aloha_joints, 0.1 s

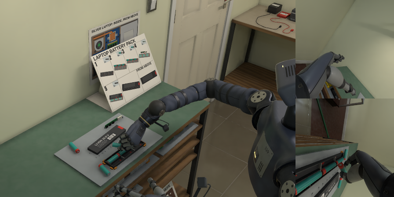R joints 54 60 -62 103 68 -37 -65, 618 -253 68, 74 -17 -65, 9 98 -16, 4, tips 15 33 124, 16 61 125, 6 45 63, -10 42 56, -22 41 51. L joints 20 17 9 133 35 -63 70, 550 204 315, 59 -79 -17, -80 -55 -23, 96, tips 15 12 123, 21 -106 124, 4 -106 125, -13 -107 122, -28 -104 102. Torso joints 630. Camera 554 959 1113, -2 -83 -55, -100 -1 7
[0.352, 0.289, 0.164, 2.318, 0.619, -1.106, 1.224, 1.00, 0.015, 0.012, 0.123, 0.021, -0.106, 0.124, 0.004, -0.106, 0.125, -0.013, -0.107, 0.122, -0.028, -0.104, 0.102, 0.939, 1.045, -1.087, 1.798, 1.179, -0.653, -1.126, 0.05, 0.015, 0.033, 0.124, 0.016, 0.061, 0.125, 0.006, 0.045, 0.063, -0.010, 0.042, 0.056, -0.022, 0.041, 0.051, 0.630]

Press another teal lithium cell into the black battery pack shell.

[0.352, 0.290, 0.164, 2.317, 0.620, -1.106, 1.224, 1.00, 0.015, 0.012, 0.123, 0.021, -0.106, 0.124, 0.004, -0.106, 0.125, -0.013, -0.107, 0.122, -0.028, -0.104, 0.102, 0.985, 1.023, -1.102, 1.707, 1.491, -0.711, -1.488, 0.00, 0.017, 0.049, 0.119, 0.018, 0.046, 0.120, 0.006, 0.044, 0.063, -0.011, 0.043, 0.056, -0.022, 0.041, 0.051, 0.630]
